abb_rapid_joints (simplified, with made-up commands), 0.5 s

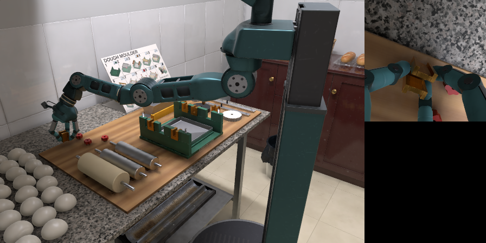R joints -1 71 30 31 -72 113, 757 47 51, 19 -9 -98, -49 -87 -2, 23, tips 0 -31 153, 12 7 154, -12 7 154. Torso joints 450. Base. Camera -14 946 644, 26 -86 -44, -96 -29 -1
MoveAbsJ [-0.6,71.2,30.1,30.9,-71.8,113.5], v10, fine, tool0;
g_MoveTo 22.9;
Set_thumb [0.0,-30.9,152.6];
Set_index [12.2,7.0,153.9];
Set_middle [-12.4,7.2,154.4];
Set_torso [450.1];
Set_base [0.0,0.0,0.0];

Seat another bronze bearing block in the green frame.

MoveAbsJ [-0.6,71.5,31.2,30.7,-72.9,114.1], v20, fine, tool0;
g_MoveTo 7.5;
Set_thumb [0.0,-5.6,142.4];
Set_index [2.2,1.0,147.8];
Set_middle [0.5,-0.8,147.3];
Set_torso [453.3];
Set_base [-0.1,0.0,0.0];
